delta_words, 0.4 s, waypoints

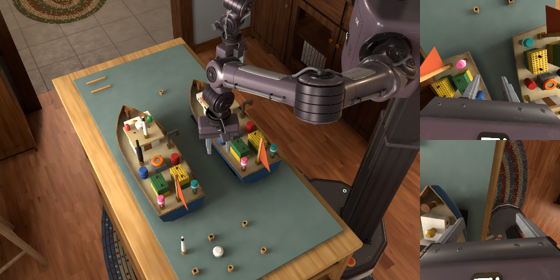R 65 1003 1241, 0 100 0, 72 0 70, 110. L 14 955 815, 1 100 0, -99 1 -11, 44. Base. Camera 1135, -1 75 66, 100 1 0

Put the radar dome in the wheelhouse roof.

R near 1 tipaway 0 L left 3 down 56 near 141 cw 21 tipleft 1 B500500500
